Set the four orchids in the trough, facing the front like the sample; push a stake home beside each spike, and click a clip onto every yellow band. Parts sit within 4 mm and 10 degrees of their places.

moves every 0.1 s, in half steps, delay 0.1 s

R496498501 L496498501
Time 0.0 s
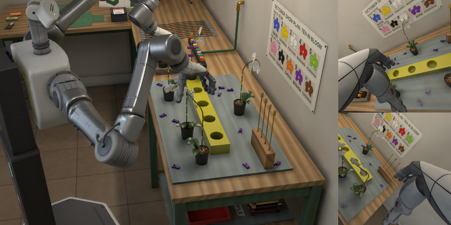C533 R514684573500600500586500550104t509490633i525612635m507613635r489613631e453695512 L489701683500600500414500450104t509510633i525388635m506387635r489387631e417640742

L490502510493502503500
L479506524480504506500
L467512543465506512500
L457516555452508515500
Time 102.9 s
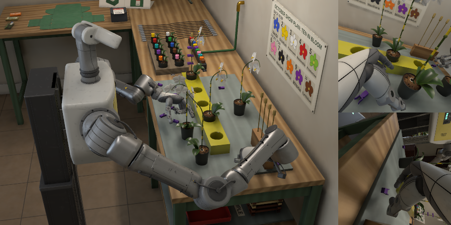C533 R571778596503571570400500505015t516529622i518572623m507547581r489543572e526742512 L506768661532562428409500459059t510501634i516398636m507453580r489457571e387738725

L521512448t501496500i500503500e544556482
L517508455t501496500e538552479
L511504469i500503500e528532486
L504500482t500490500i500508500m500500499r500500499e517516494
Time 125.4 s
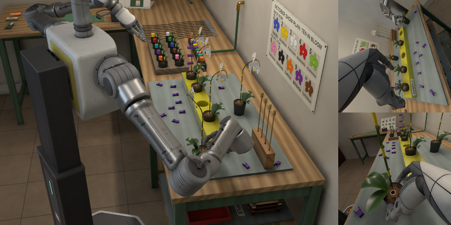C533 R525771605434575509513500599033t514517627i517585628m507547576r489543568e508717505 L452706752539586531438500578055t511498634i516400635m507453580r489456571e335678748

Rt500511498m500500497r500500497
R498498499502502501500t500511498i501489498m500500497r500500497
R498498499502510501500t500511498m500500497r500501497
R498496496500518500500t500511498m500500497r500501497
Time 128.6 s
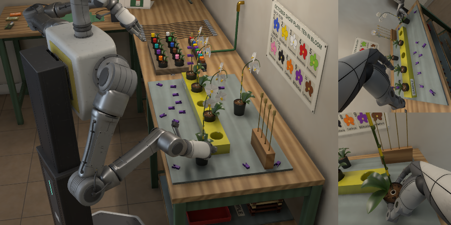C533 R525771604507574567599500489034t514517626i516586628m507549568r489547560e421752532 L452706752540586531438500578055t511498634i516400635m507453580r489456571e335678748

Rt500499501i500501501
Rt500499502
R500500497t500499502i500501502
Rt499498503i500503504
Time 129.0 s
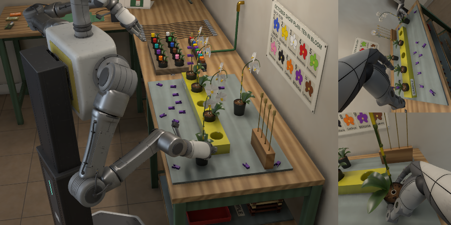C533 R525771605507574567599500490037t513515627i516588629m507549568r489547560e422751530 L452706752539586531438500578055t511498634i516400635m507453580r489456571e335678748

Rt498493506i500506506m500499504r500499503
Rt498490506i500509505m500498507r500499506
Rt498491503i500508502m500498508r500499506
Rt499494501m500499508r500499506
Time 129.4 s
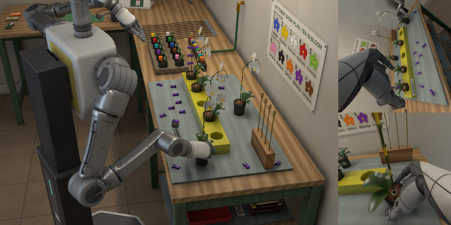C533 R525771604507574567599500490051t511505634i516598636m507547574r489546566e422751530 L452706752539586531438500578055t511498634i516400635m507453580r489456571e335678748

Ri500502500r500498505
Rr500498504
Rm500501502
R500498493m500501502
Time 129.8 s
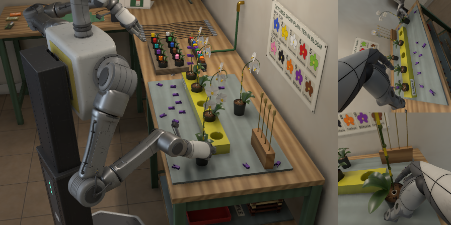C533 R525771604507574567599500490055t511502634i516600636m507546579r489544571e422751530 L452706752540586531438500578055t511498634i516400635m507453580r489456571e335678748

R496490470m500501502e502482462
R493482448e495466438
R493480438e492460435
R492482445e490462449
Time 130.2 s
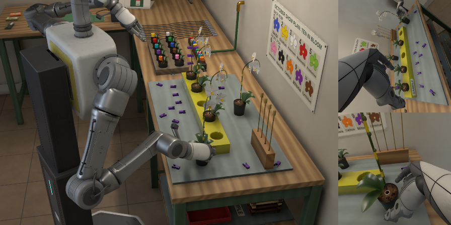C533 R524768596507574567599500489055t511502634i516600636m507548581r489543571e421746520 L452706752540586531438500579055t511498634i516400635m507453580r489456571e335678748

R494488467e493476468
Re497492488
hold
R501500498
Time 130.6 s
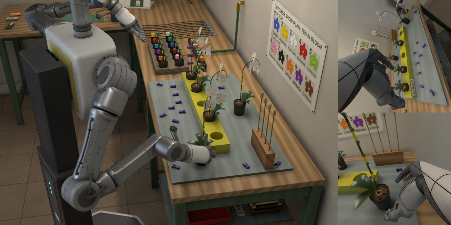C533 R524767592507574567599500490055t511502634i516600636m507548581r489543571e420743515 L452706752540586531438500578055t511498634i516400635m507453580r489456571e335678748

R502500497i500499500
R515498493497490500500t500504500i500496500
R529494491490476500500t501507498i500492497
R541490487484460501500t502510495i500490494
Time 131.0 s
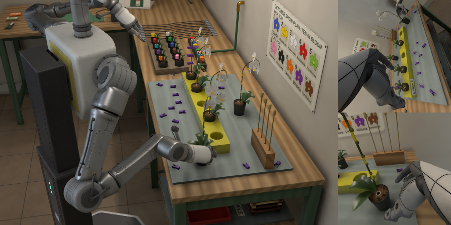C533 R526766591502576565600500497049t511506634i516595635m507548581r489543571e428741509 L452706753540586531438500578055t511498634i516400635m507453580r489456571e335678748

R549490486480450503500t502510492i500490491
R551490487480444503500t503510490i501491491
R546488491480442500500t502510493i501491494
R542488493481442496500t502509496i501490497
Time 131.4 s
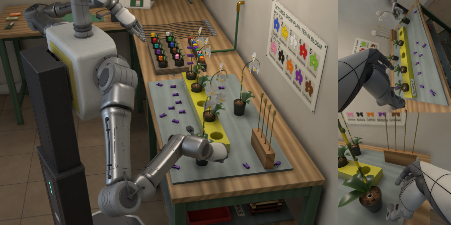C533 R535765589478584549594504535029t514519624i517582624m507548581r489543571e464720488 L453706752539586531438500578055t511498634i516400635m507453580r489456571e335678748

R538488495482440494500t501507498i501491499
R534490497483440493500
R533490499484442488500t500503500
R530492499487444483500t501503500
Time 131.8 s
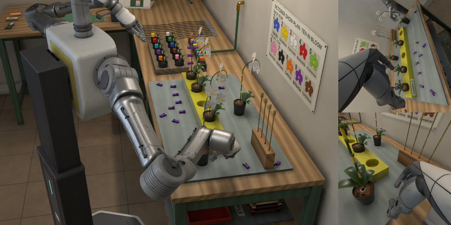C533 R542764588467590529574506567019t516525622i518573623m507548581r489543571e488699484 L452706752539586531438500578055t511498634i516400635m507453580r489456571e335678748

R527492500490444480500t499497500i500497499m500500499e575442526
R524492500493444478500t500501499i501494498m500499497r500500498e555470527
R523494502497444476500t501502500i500500501m500499500r500500501
R522496503500444473500i500499500m500499500r500500501
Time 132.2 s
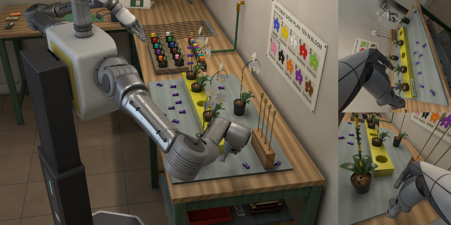C533 R548763587473596510543502590016t516526621i518569622m507547579r489543570e505686489 L452706752539586531438500578055t511498634i516400635m507453580r489456571e335678748

R523498506504444471500t500507499i500496499m500500498r500501498
R521500505506444470500t500501500i499502500m500501501r500500501
R521500505508446471500t500500501r500500501
R520502507511446471500i499504501
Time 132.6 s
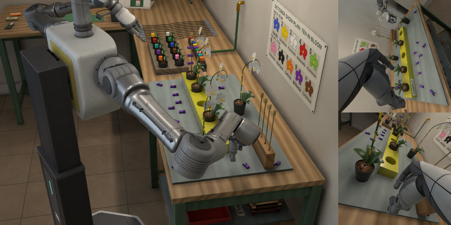C533 R553763588491599506503494600012t516531621i518570623m507547579r489544571e510688493 L452706752539586531438500578055t511498634i516400635m507453580r489456571e335678748

R518504506513446472500
R518508506513446472500
R521508505515446472500
R521510505515446472500
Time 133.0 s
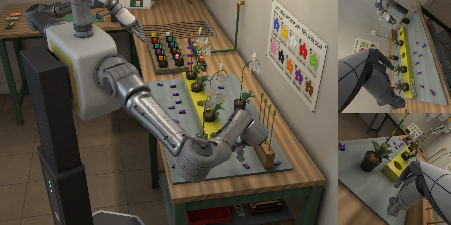C533 R558765590507599515463489592014t516529622i518572623m507547581r489544572e512694496 L452706752539586531438500578055t511498634i516400635m507453580r489456571e335678748

R521514505515446472500
R521516505517446473500
R521516505519448474500
R523518506520448475500
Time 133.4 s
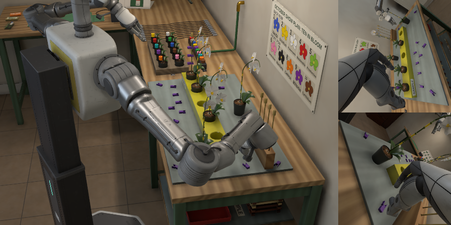C533 R564768592518592535425490566014t516529622i518572623m507547581r489544572e515705503 L452706752539586531438500578055t511498634i516400635m507453580r489456571e335678748

R523520506520448475500
R522524503523448477500
R522526503525448479500
R521528505526450481500
